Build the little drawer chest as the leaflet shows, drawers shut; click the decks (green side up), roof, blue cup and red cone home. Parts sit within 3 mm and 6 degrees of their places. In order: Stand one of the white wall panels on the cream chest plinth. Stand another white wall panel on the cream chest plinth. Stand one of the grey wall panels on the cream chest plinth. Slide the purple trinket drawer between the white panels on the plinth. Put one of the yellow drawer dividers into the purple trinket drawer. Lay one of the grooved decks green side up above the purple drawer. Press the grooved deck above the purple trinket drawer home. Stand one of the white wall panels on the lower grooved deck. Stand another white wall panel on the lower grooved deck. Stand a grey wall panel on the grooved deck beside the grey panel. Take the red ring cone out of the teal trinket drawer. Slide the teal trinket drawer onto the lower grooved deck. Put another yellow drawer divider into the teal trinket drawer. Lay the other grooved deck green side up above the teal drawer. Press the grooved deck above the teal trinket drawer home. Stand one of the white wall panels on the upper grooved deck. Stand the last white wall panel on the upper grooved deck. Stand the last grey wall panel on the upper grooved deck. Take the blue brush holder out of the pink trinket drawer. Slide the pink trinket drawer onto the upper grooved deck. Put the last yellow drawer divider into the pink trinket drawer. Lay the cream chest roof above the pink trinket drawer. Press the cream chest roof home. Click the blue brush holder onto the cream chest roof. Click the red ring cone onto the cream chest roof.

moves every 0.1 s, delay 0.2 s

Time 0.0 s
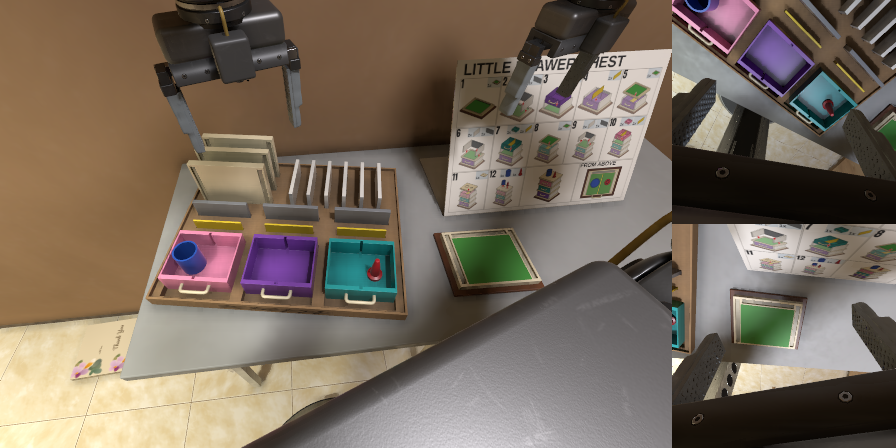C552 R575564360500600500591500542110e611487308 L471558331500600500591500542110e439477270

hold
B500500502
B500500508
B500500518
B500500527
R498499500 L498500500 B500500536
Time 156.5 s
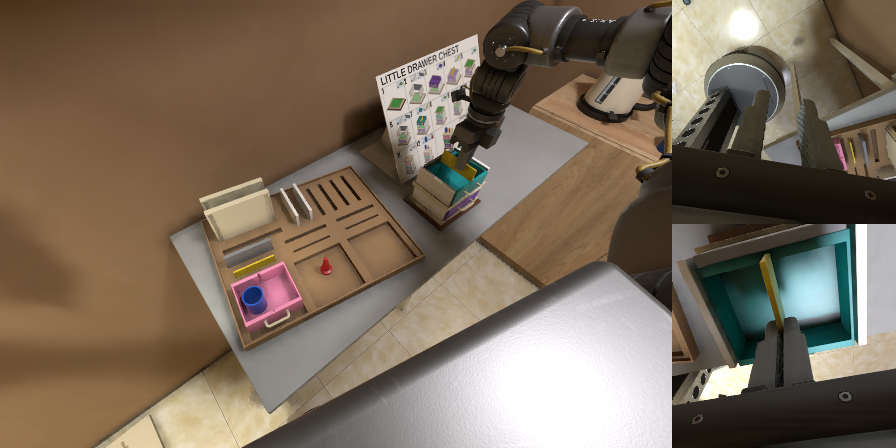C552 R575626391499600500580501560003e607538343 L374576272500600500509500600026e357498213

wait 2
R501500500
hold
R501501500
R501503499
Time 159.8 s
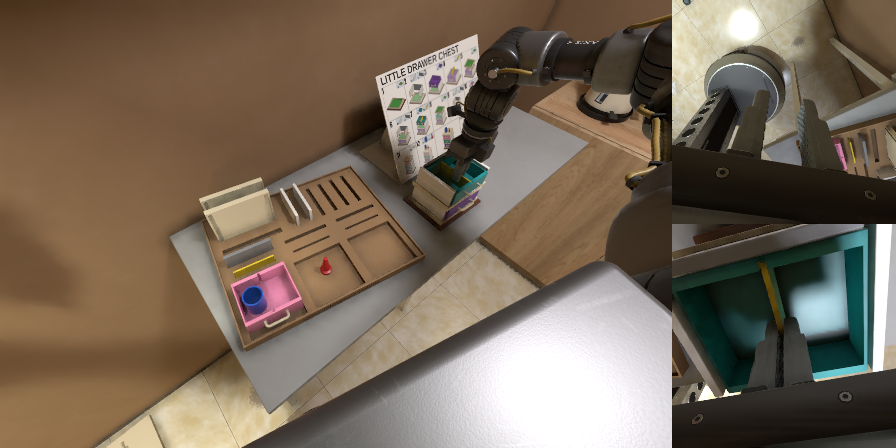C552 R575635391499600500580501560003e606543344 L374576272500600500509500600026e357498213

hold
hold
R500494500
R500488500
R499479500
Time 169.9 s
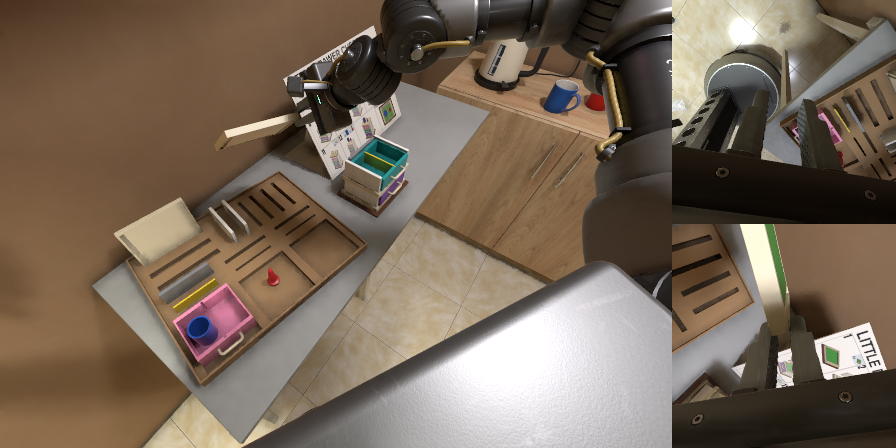C552 R483593392438562548468424557013e586533352 L374577272500600500509500600026e357499213

R548518520513496510500e554537475
R548518520513495509500
R547517520513495509500
R547518520513496509500
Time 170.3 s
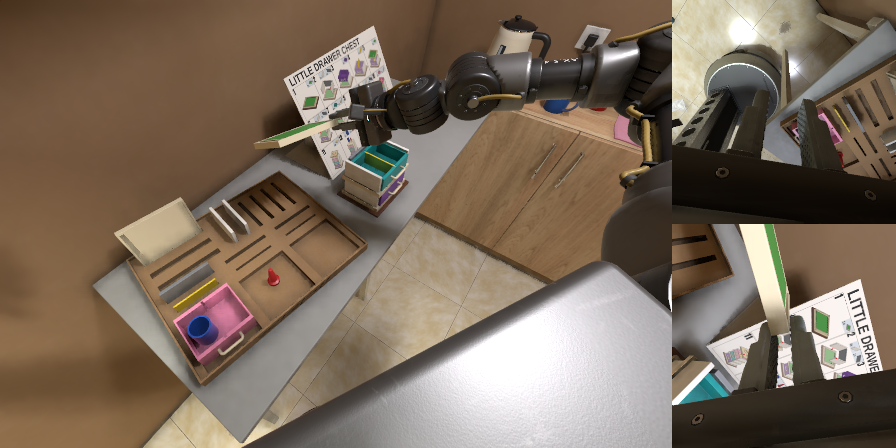C552 R501600400429545553475412541013e608548343 L374576272500600500509500600026e357499213

R548517520513496510500
R548518520513496510500
R548517520513496509500
R548518520513496509500
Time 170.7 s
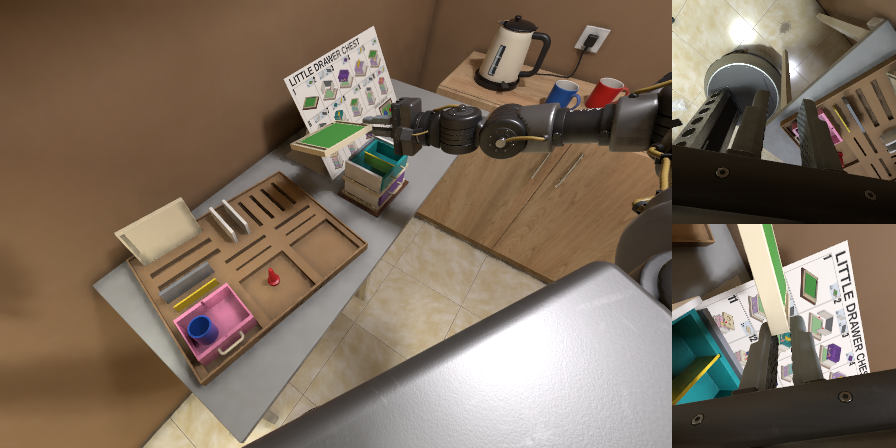C552 R520607408421527555485404524012e618558335 L374576272500600500509500600026e357499213

R547517519512496509500e496523500
R543516517511497509500
R537514515510497507500
R526518510507498505500
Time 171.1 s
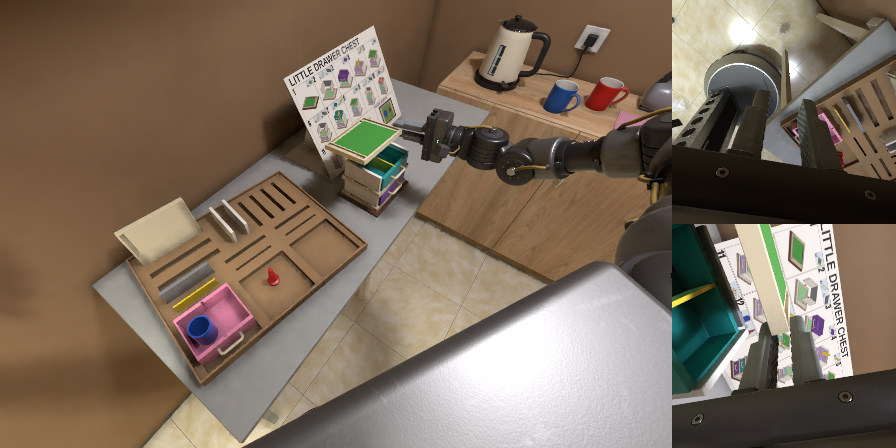C552 R539614415416508553495400508012e618567334 L374576272500600500509500600026e357498213

R515521506505499504500
R506521502
R502516501
R500508500
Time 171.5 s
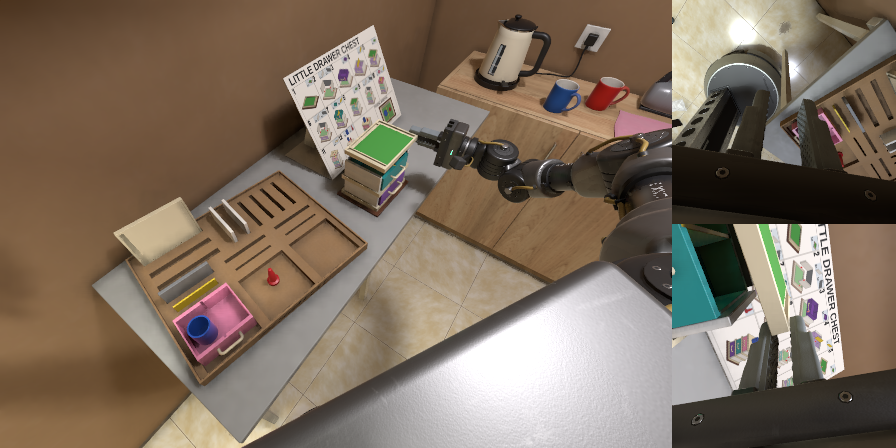C552 R546620418414500551500400500012e613577334 L374576272500600500509500600026e357498213

hold
R500499500
hold
hold
R498499500499499501500
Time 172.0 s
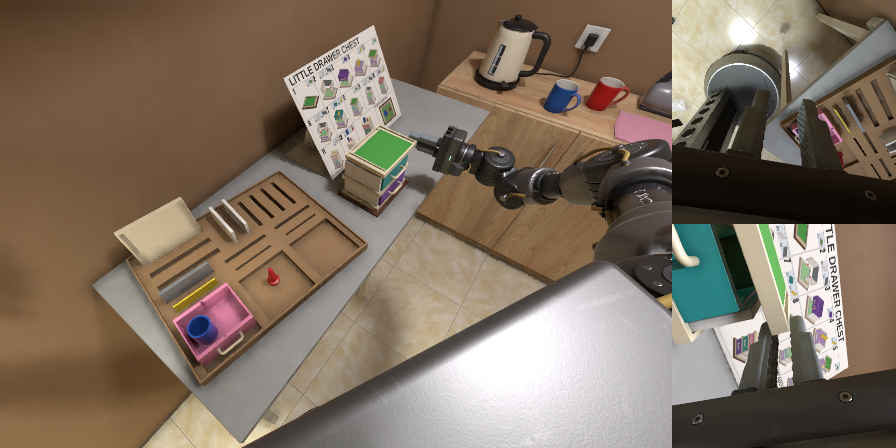C552 R547624418414500551500400500012e611582335 L374576272500600500509500600026e357498213

R496499499498499502500
R495499499497498503500
R495501499497498503500
R496504499498499502500
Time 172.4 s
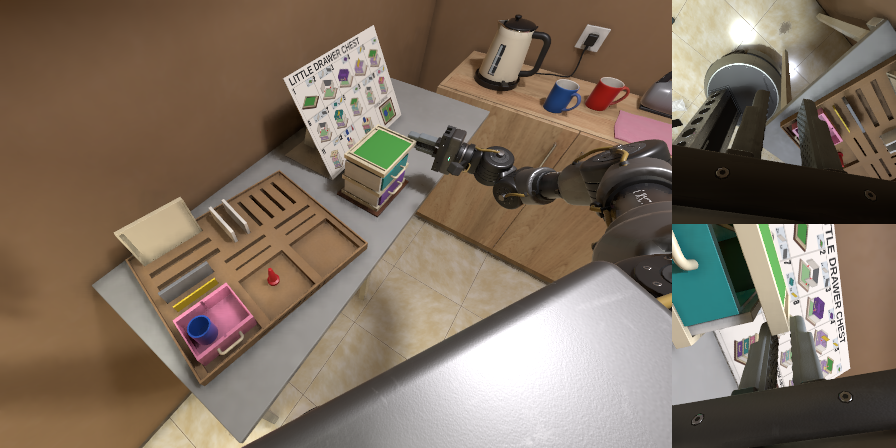C552 R546624418414499550502400502012e610582335 L374576272500600500509500600026e357498213

R498507499
R499505499
R500502500500500501500
hold
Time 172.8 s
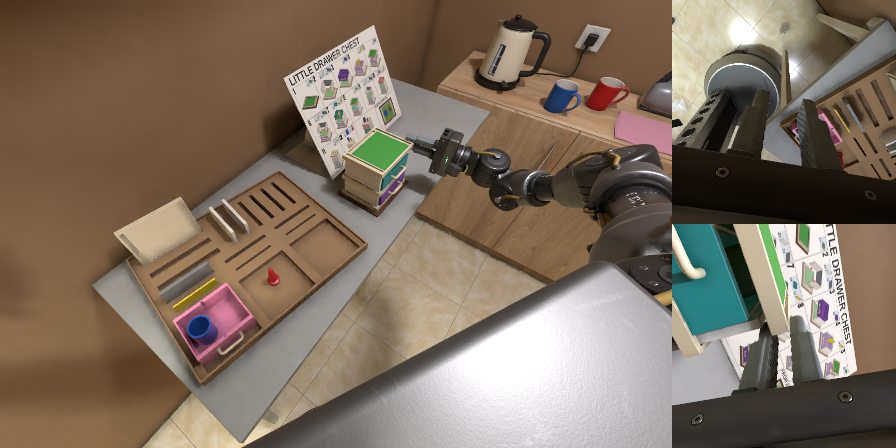C552 R545626418413499549504400504012e608585335 L374576272500600500509500600026e357498213

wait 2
R500500499
R500501499
R500502499
R500502500
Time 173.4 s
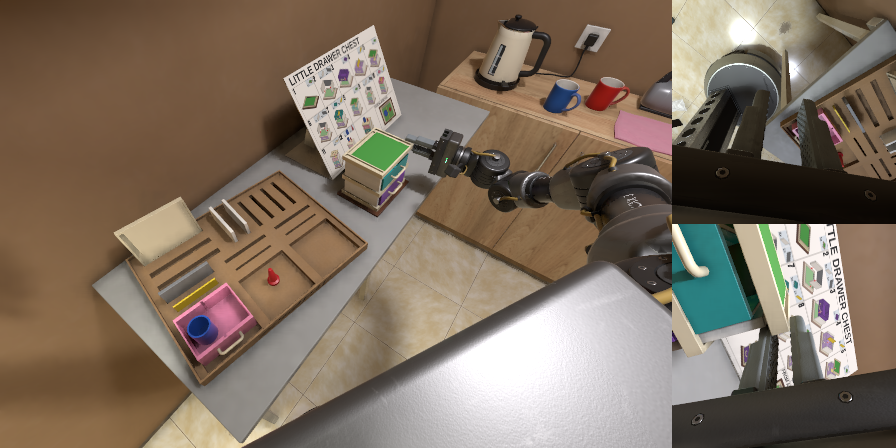C552 R545626418413498549504400504012e608585335 L374576272500600500509500600026e357498213

R500502500
R500502500
R499502500
hold
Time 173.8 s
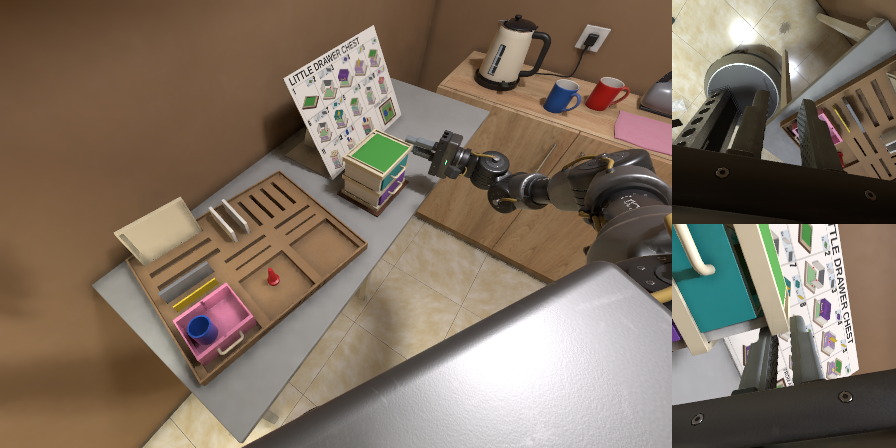C552 R545627418413498549504400504012e607586335 L374576272500600500509500600026e357498213

hold
hold
R500500500500500500510
R500500500500500500509
hold
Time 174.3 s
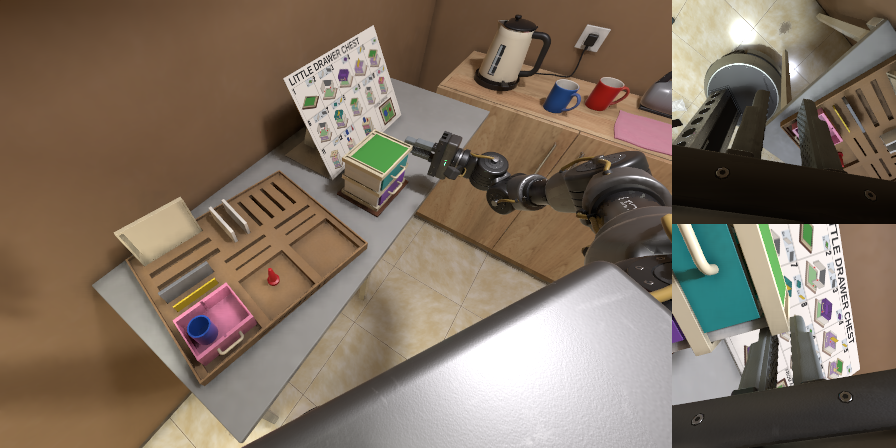C552 R544628418413498549504400504012e607587335 L374576272500600500509500600026e357498213

hold
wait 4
R503500500501500499500
R505499501502501497500
R506495501503502496500
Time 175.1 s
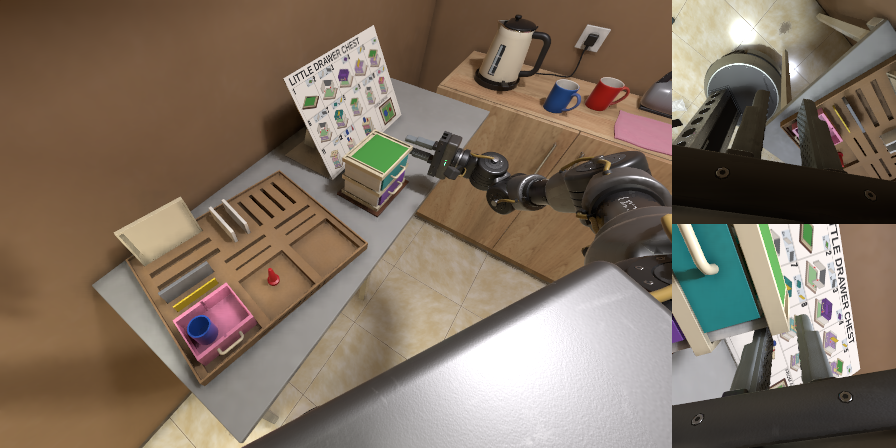C552 R544628418413498549504400504021e607587335 L374576272500600500509500600026e357498213

R505489501503502497500
R503481500501501498500
R499476500499500497479
R491481497497500494500e514465502
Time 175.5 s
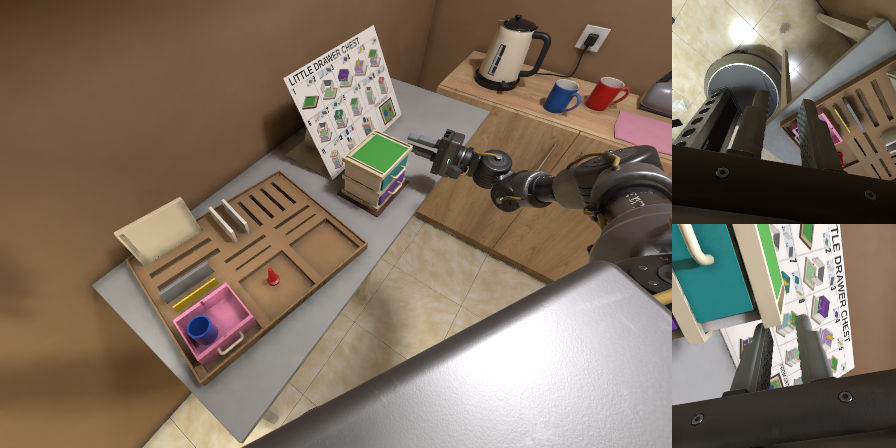C552 R547625418414500551500400500021e611582335 L374576272500600500509500600026e357498213

R484492493495500491500
R478500490492500488500
R475502488491500485500
R474502486490499483500
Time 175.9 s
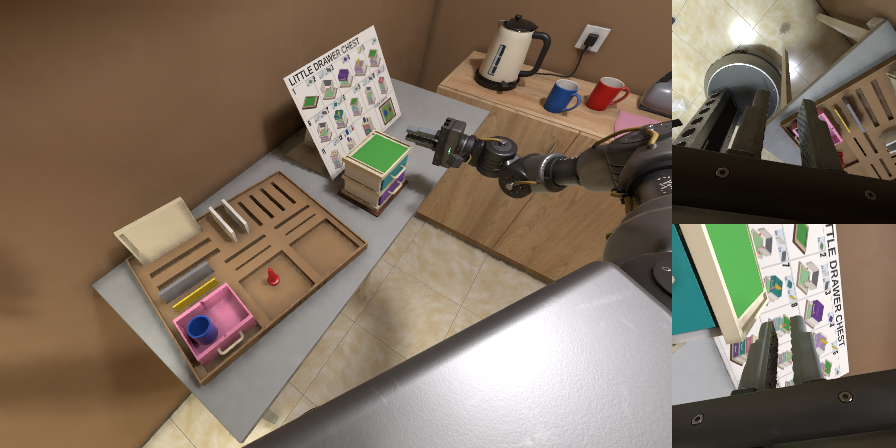C552 R542619417415510551492400505000e616568335 L374576272500600500509500600026e357498213

R473502485490499483500
R474502486490499483500
R475502487491500484500
R479502489492500486500
